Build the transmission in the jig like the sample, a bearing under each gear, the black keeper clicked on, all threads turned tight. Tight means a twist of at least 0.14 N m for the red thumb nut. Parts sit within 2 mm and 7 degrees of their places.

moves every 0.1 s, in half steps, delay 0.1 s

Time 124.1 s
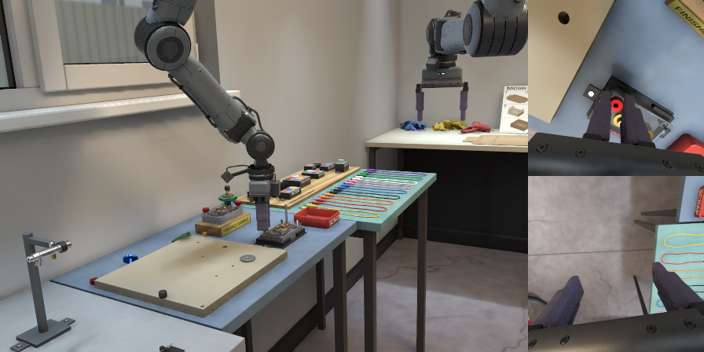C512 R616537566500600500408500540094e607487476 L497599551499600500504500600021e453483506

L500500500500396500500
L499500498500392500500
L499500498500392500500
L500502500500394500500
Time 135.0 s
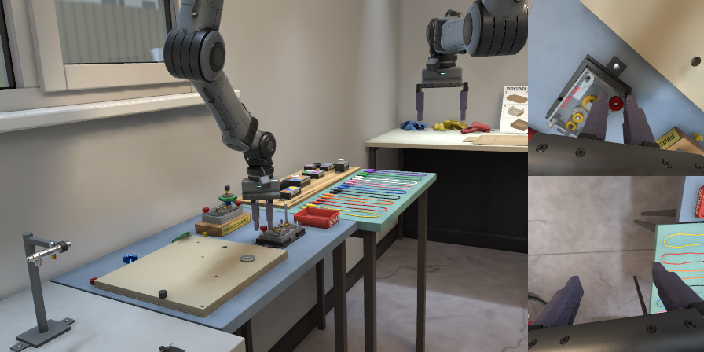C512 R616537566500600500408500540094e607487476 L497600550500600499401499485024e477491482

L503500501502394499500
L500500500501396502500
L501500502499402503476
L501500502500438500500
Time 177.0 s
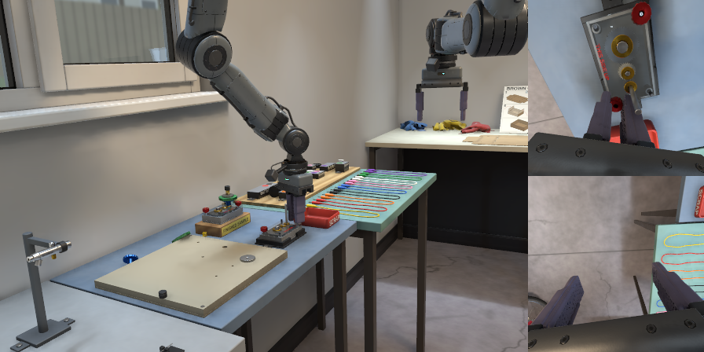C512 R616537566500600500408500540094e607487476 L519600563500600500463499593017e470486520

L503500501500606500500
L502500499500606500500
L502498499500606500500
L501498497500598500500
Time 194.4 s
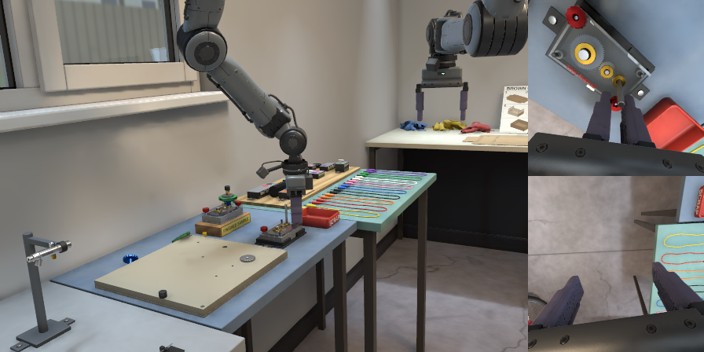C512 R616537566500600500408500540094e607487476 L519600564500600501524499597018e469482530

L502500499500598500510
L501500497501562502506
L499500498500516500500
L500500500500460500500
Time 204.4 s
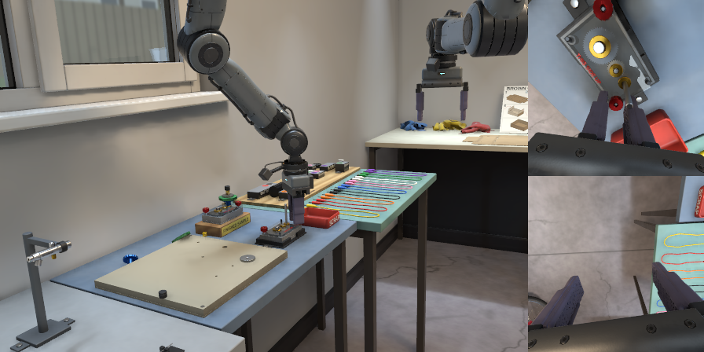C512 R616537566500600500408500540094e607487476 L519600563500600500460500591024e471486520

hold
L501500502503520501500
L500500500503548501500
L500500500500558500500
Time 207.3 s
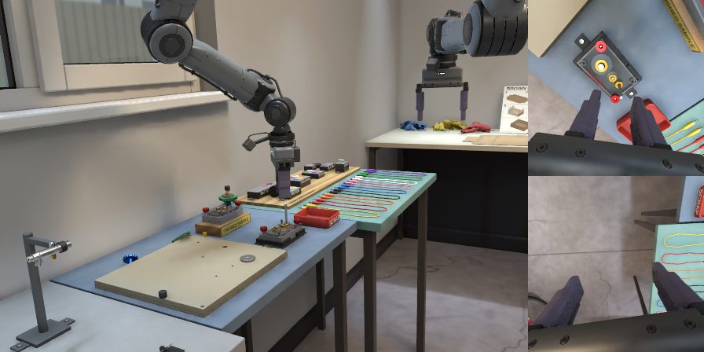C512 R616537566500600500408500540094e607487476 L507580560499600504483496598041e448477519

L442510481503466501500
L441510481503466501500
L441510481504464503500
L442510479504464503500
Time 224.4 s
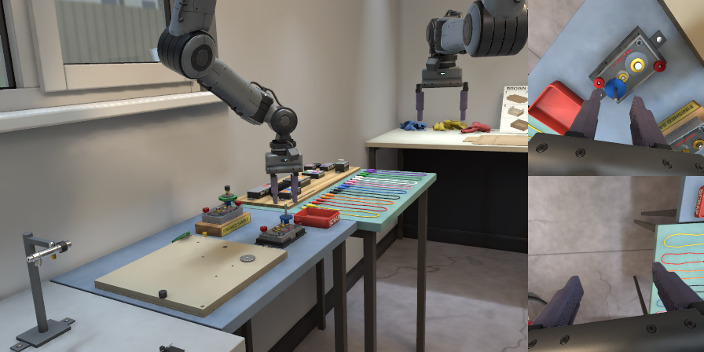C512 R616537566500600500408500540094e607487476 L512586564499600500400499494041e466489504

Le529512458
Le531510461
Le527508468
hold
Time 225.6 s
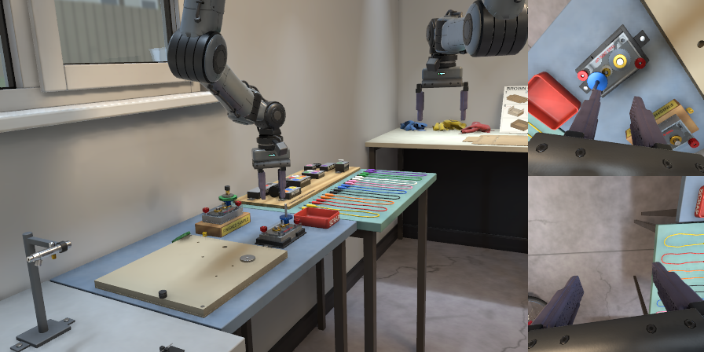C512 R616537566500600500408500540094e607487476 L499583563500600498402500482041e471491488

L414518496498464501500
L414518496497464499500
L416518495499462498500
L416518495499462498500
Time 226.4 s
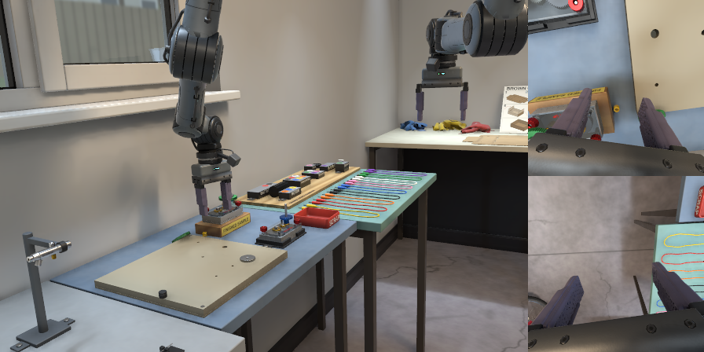C512 R616537566500600500408500540094e607487476 L461591560504600496427500432064e470490489

L417520497499466498500
L420522498499470498500
L437520498500482500500
L461518496498492501500
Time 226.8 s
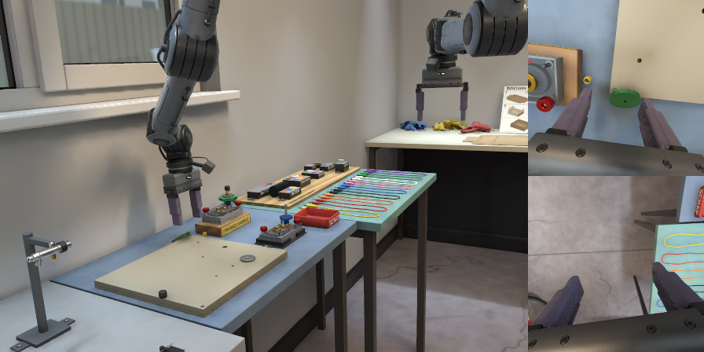C512 R616537566500600500408500540094e607487476 L443595560506600497446501416064e466489496

L482510500
hold
hold
hold
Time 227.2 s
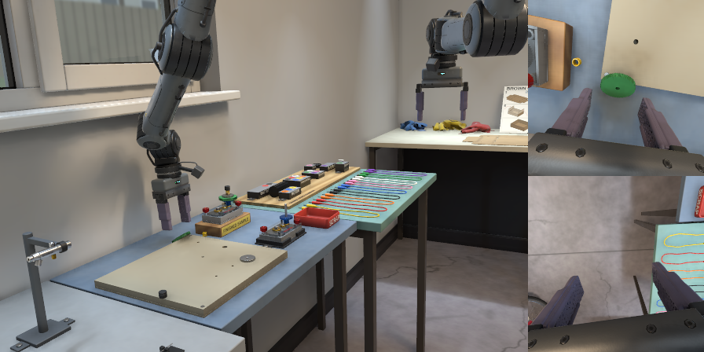C512 R616537566500600500408500540094e607487476 L439597559506600496447500415064e465489498

hold
L499512498496500491500
L499524498491498485500
L501528502495498489500
L504532500498500496500
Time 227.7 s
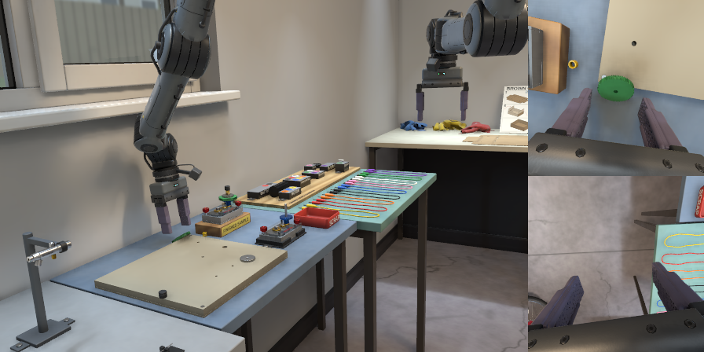C512 R616537566500600500408500540094e607487476 L439601559513599492448500415064e462487507

L504528494
L500516500
L500510500
L502508499
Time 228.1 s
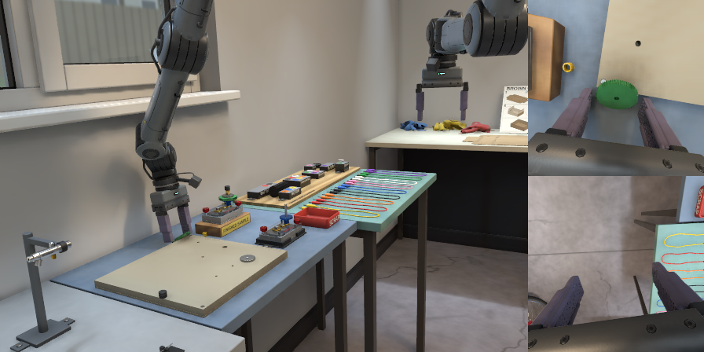C512 R616537566500600500408500540094e607487476 L440606559513599492448500415064e461485512

hold
hold
L498500501500500500460
L500500500500500500460
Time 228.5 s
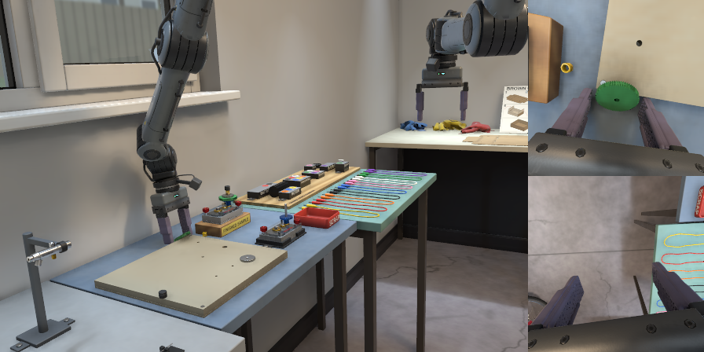C512 R616537566500600500408500540094e607487476 L440607559514599492448500415064e461485513

L500500500500500500460
L499500498500500500460
L500500500500500500490
L500500500500500500490
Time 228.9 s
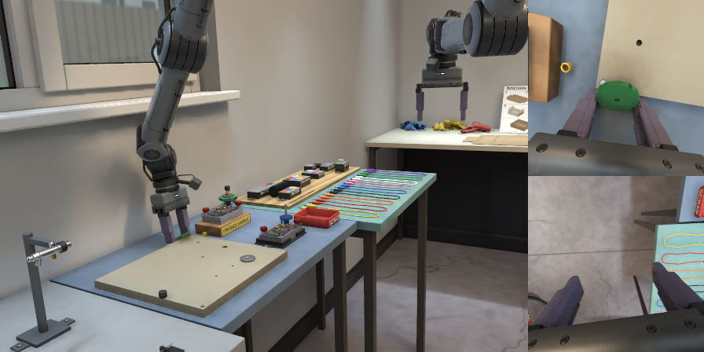C512 R616537566500600500408500540094e607487476 L440607559513599492448500415050e461485513

L500500500500500500490
L500500500
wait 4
L502482499
L504460498e501512446
L507438492504506503500e503514421
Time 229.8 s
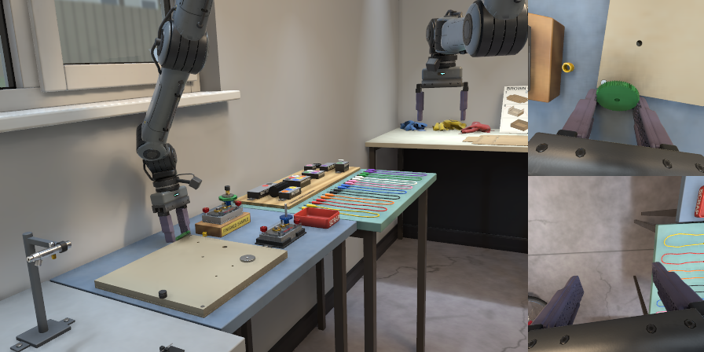C512 R616537566500600500408500540094e607487476 L440604559513599492448500415050e462487507

L514418491505512506500e514514407
L516412488507516510500e519510409
L518416492509520514500
L534430497511522515500
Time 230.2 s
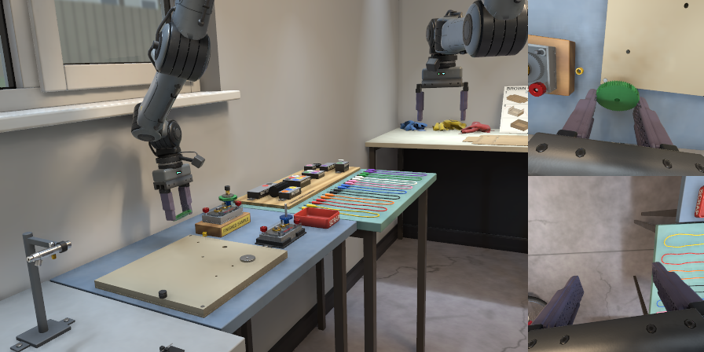C512 R616537566500600500408500540094e607487476 L443586557506600496440500420050e465489487

L558446502513522514500
L580462507513522514500
L594474513516524515500
L601480517518526514500
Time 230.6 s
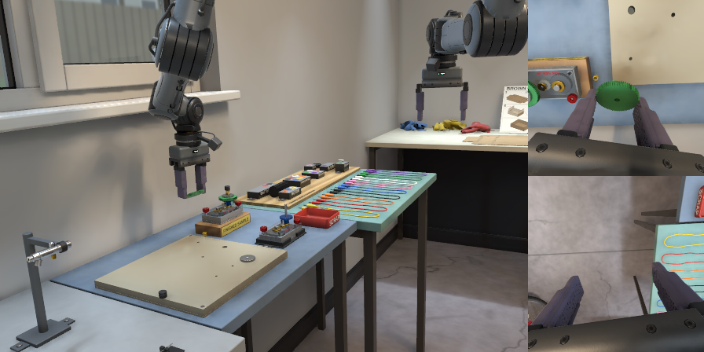C512 R616537566500600500408500540094e607487476 L457575558494600506427500432050e465487473

L602484516518528511500
L604486515518528511500
L606486515518526511500
L608484514520526510500
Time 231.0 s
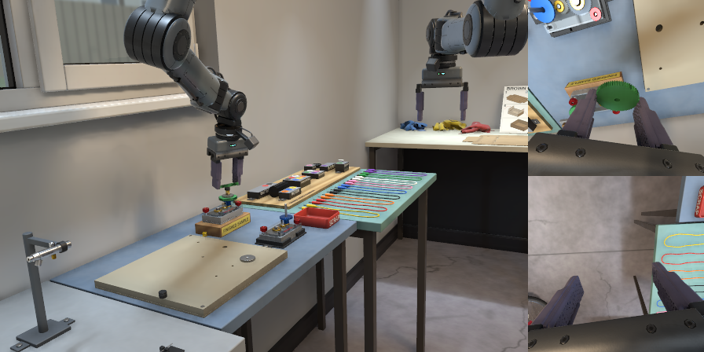C512 R616537566500600500408500540094e607487476 L480571562487597521414500449050e451481476

L606484515521526508500
L603488512519524507500
L595492511514520507500e507506590
L571498506508512503500e519508564
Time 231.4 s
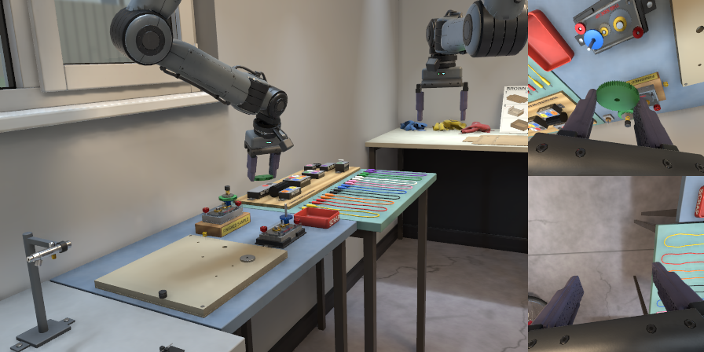C512 R616537566500600500408500540094e607487476 L503568565486592538406500465050e447481496

L546504505
L524506500
L510502498500500500500
hold
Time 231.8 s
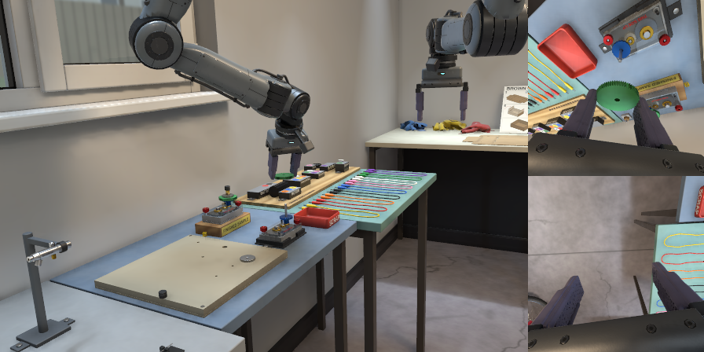C512 R616537566500600500408500540094e607487476 L512568566487591540405500469050e450482501

hold
L500514500
L500528500
L500536500
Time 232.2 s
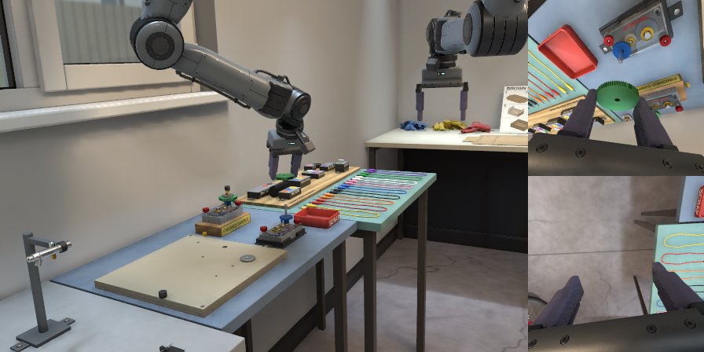C512 R616537566500600500408500540094e607487476 L511571566486590540405500469050e452483500

L500542500
L500548500
L502546499
L502536499
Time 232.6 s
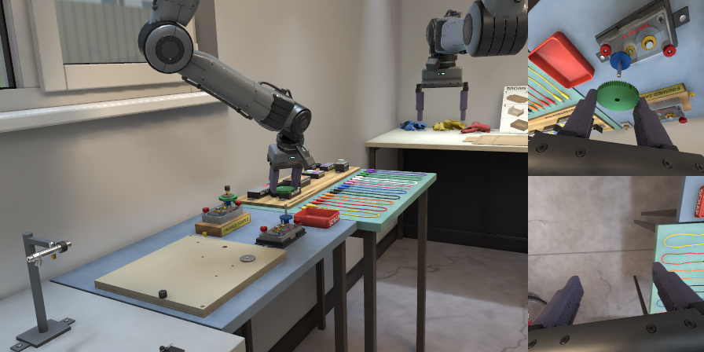C512 R616537566500600500408500540094e607487476 L512580566486590540405500469050e457486500

L499524498
L497516499
L500510500
L503510501
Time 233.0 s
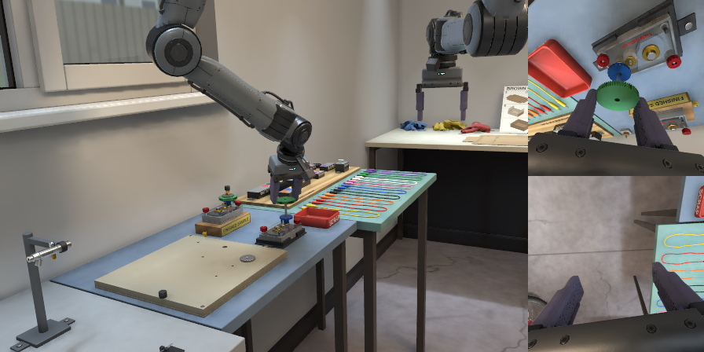C512 R616537566500600500408500540094e607487476 L511586566486590540405500469050e459487499

L502510499
L500508500
L498506501
hold
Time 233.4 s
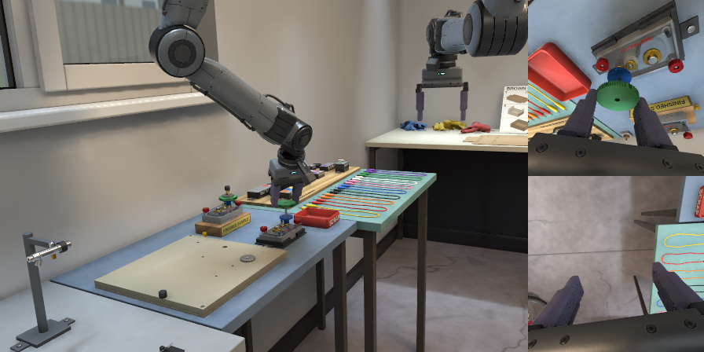C512 R616537566500600500408500540094e607487476 L512588566487590540405500469050e460487500

L500500500
hold
hold
L500518500
L500534500
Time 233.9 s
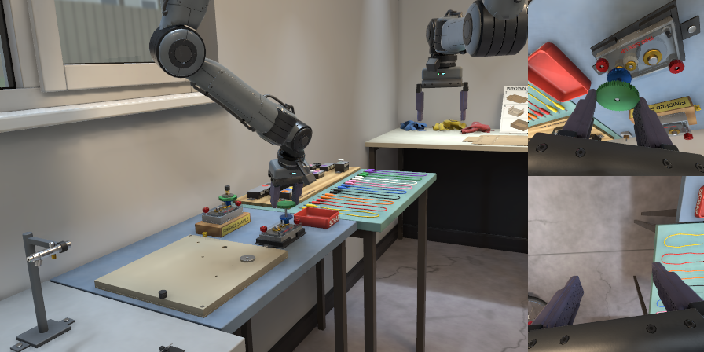C512 R616537566500600500408500540094e607487476 L511589566487590540405500469050e461487500

L502530499
L501520497
L500512500
L500506500500500500510
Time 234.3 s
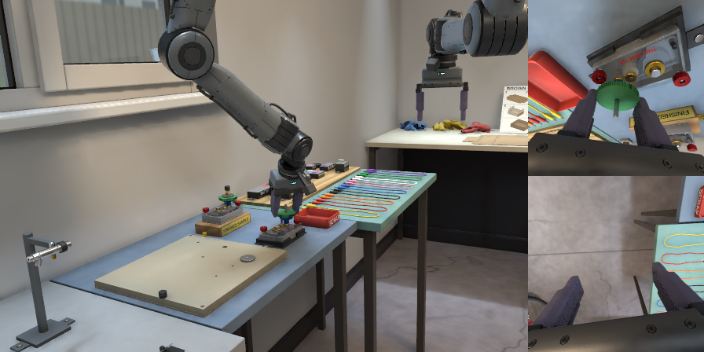C512 R616537566500600500408500540094e607487476 L512595566487590541405500469050e465489500

L500502500500500500507
hold
hold
hold
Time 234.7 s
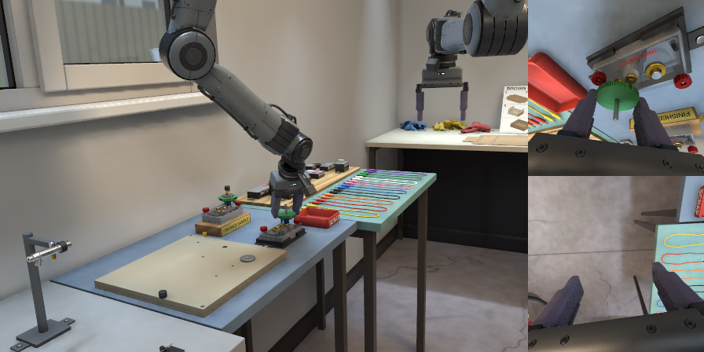C512 R616537566500600500408500540094e607487476 L512595566487590541405500469057e465489500

hold
L500498500
L500484500e485496505
L497466499
L495452494497504499500
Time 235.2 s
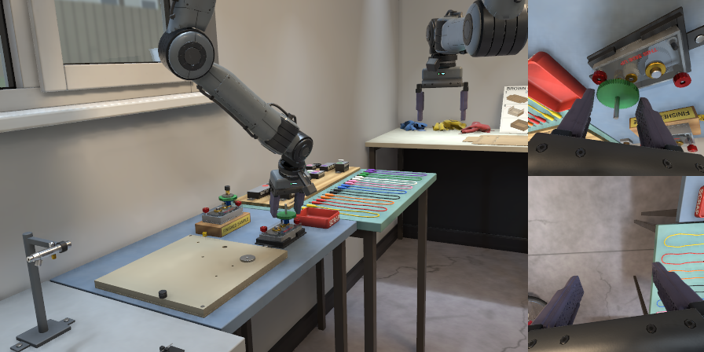C512 R616537566500600500408500540094e607487476 L512592566487590541405500469057e462488500

L492446482495508498489
L482462462489512496500
L475484441485514496500
L466506423481518498500
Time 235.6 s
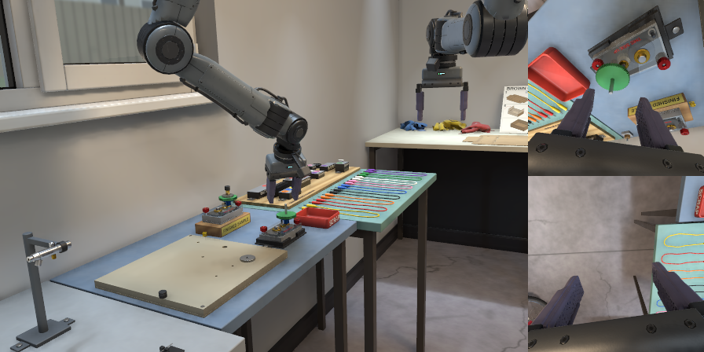C512 R616537566500600500408500540094e607487476 L509583560491593536403500475057e451483494

L461524412479520497500e459474460
L459532407478522495500e462474467
L456534406477524498500
L456536406475524498500
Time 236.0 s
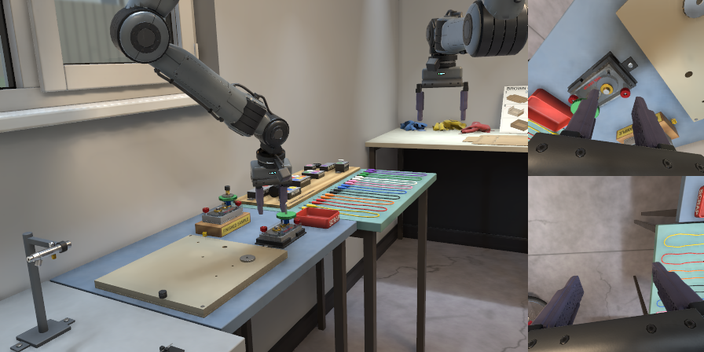C512 R616537566500600500408500540094e607487476 L500588540498598521400500492046e443478486

L456536406476522500500
L459534411478520501500
L462534418480518500500
L473530442489512501500
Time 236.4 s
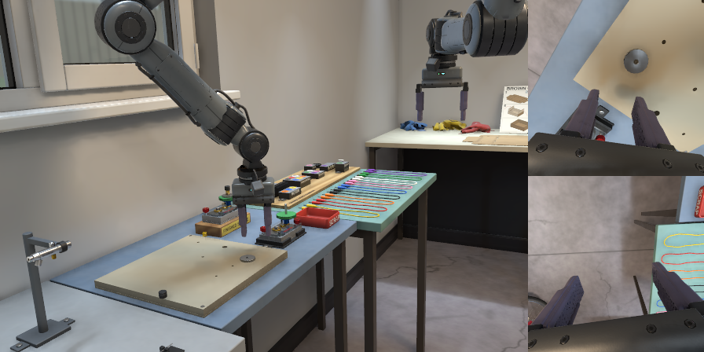C512 R616537566500600500408500540094e607487476 L491596519500600504400500508046e440475482

L483522464496504500500
L492512484
L498504496
hold
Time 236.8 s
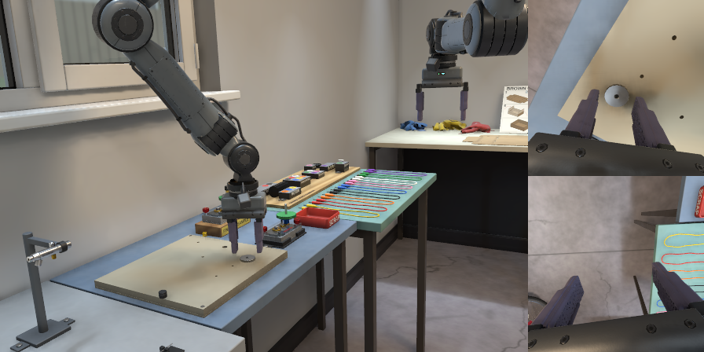C512 R616537566500600500408500540094e607487476 L488600512501600500401501512046e440475481

hold
L500512500
L500522500
L500518500
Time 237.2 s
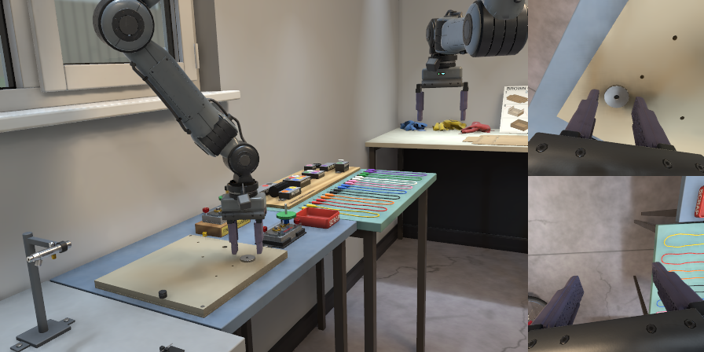C512 R616537566500600500408500540094e607487476 L488602512501600500401500512046e441476482

L500512500
L500508500
hold
L500502500
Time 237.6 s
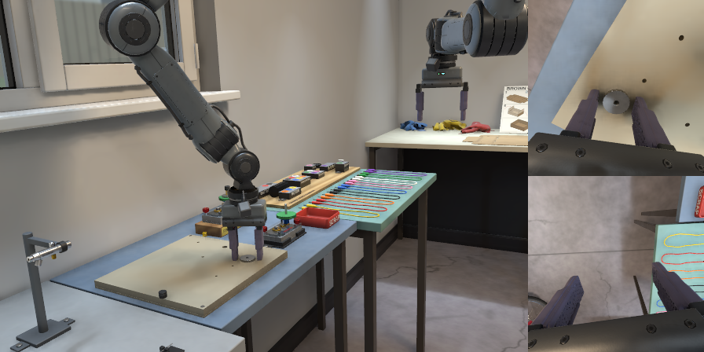C512 R616537566500600500408500540094e607487476 L488604512501600500401501512046e442477482

L500502500500500500460e499500507
L500500500500500500460
L498500501500500500460
hold
